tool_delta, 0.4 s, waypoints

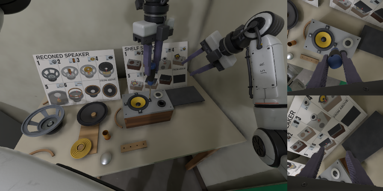R 215 285 461, -37 78 51, 62 62 -49, 57. L 32 243 376, -1 100 0, 76 0 65, 33. Base. Head 18 46. Camera 536, 0 72 70, 100 0 0

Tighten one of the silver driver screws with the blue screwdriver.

R500500500 L500499503501500566468 B500500500 E500500
